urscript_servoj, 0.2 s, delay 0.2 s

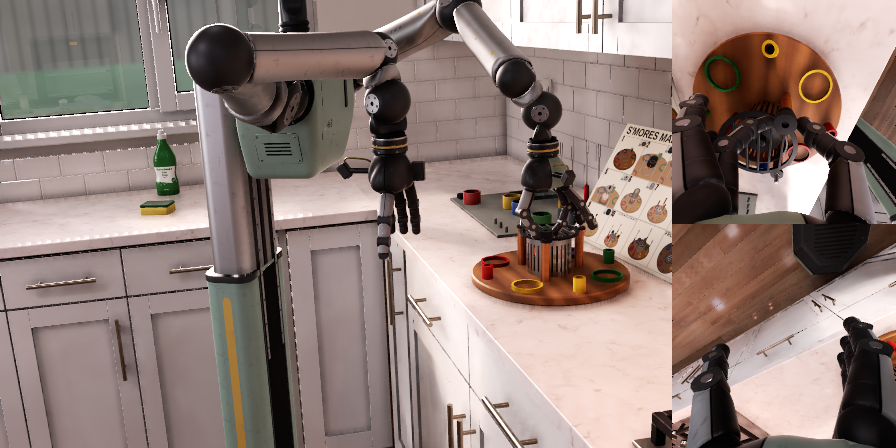R joints 156 74 -146 140 -84 17 59, 337 -359 192, 0 0 -100, 0 100 0, 126, tips 0 -75 145, 23 74 147, 0 74 147, -23 74 147. L joints 117 -12 -134 75 -46 35 -148, 576 -72 130, 4 -1 -100, -86 -51 -3, 25, tips 0 23 145, 23 -87 140, 0 -19 146, -23 -87 140. Torso joints 824. Base. Camera 661 -1651 573, -30 92 -26, 95 30 -7
servoj([2.7288, 1.2869, -2.5463, 2.4494, -1.4732, 0.2903, 1.0323]) # right
rq_move(0) # right
set_thumb([0.000, -0.075, 0.145]) # right
set_index([0.023, 0.074, 0.147]) # right
set_middle([0.000, 0.074, 0.147]) # right
set_ring([-0.023, 0.074, 0.147]) # right
servoj([2.0446, -0.2049, -2.3304, 1.3086, -0.8057, 0.6122, -2.5840]) # left
rq_move(205) # left
set_thumb([0.000, 0.023, 0.145]) # left
set_index([0.023, -0.087, 0.140]) # left
set_middle([0.000, -0.019, 0.146]) # left
set_ring([-0.023, -0.087, 0.140]) # left
set_torso([0.824])
set_base([0.000, 0.000, 0.0000])

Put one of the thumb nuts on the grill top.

servoj([2.7296, 1.2876, -2.5464, 2.4499, -1.4740, 0.2904, 1.0322]) # right
servoj([1.9232, -0.1420, -2.1232, 1.2374, -1.0790, 0.4869, -1.8283]) # left
rq_move(193) # left
set_thumb([0.000, 0.025, 0.145]) # left
set_index([0.023, -0.087, 0.141]) # left
set_middle([0.000, -0.022, 0.146]) # left
set_ring([-0.023, -0.086, 0.140]) # left
set_base([0.000, 0.000, -0.0003])
